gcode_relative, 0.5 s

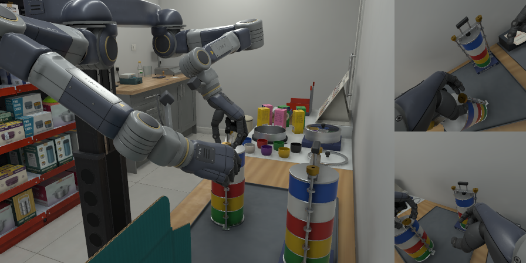R 447 -259 288, -8 71 -70, 98 20 9, 24, tips 15 19 125, 15 74 125, 6 43 74, -10 40 66, -21 39 59. L 396 -69 287, -11 -2 -99, -98 -14 11, 30, tips 15 -25 124, 24 -69 125, 6 -70 125, -10 -40 66, -21 -39 59. Base. Camera 660 -882 575, -38 88 -29, 92 39 -2

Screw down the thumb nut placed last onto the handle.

T1 G91 G1 X0.1 Y0.2 Z0.0 A0.0 B0.0 C0.0 S24.1
T2 G91 G1 X-0.5 Y0.6 Z-1.6 A-0.1 B0.3 C6.7 S5.6
T2 M100 (thumb) 0.7 -9.6 -1.8
T2 M100 (index) -1.0 6.0 -0.9
T2 M100 (middle) 0.0 5.8 -1.3
T2 M100 (ring) 0.1 -0.1 -2.0
